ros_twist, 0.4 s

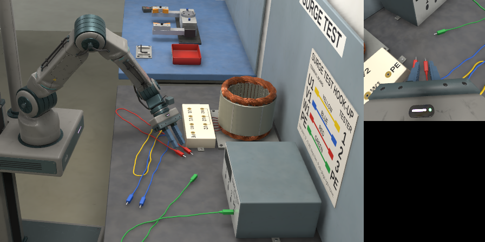R 579 -25 45, 56 -45 -69, -63 -78 0, 24. Base. Camera 676 -1637 1115, -5 85 -52, 100 8 5

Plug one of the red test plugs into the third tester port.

twist: {linear: {x: 0.001, y: -0.010, z: -0.047}, angular: {x: 0.00, y: -0.02, z: 0.02}}
gripper: {position: 0.024}
cmd_vel: {linear: {x: 0.000, y: 0.000}, angular: {z: 0.000}}
